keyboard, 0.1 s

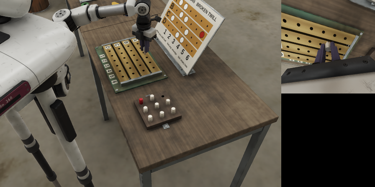R -18 760 1056, -1 100 -1, 77 0 -63, 16. Base. Camera 1722, -4 71 70, 100 5 0

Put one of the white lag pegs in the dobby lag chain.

> a6 f1 w21 x16
